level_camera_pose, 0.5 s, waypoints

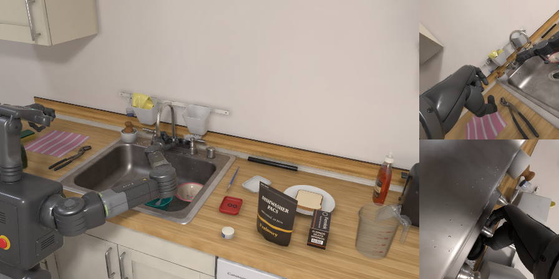R -162 820 1626, 70 9 70, -71 0 71, 25, tips 15 26 125, 24 68 126, 7 65 126, -10 40 66, -22 39 59. L -658 654 1424, 40 84 38, -61 55 -57, 16, tips 17 -25 107, 17 -69 108, 6 -43 74, -10 -40 66, -21 -39 60. Base. Camera 865, 1 45 90, 100 -2 0
R459705656570509570429500571025t500500500i500500500m500500500r500500500l500500500 L335664606540584538439555443016t500500500i500500500m500500500r500500500l500500500 B500500500

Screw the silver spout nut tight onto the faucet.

R459705656571509570430500571006t507552468i496468487m498472485r500500494l501500496 L335664606540584537439554443016r500500499
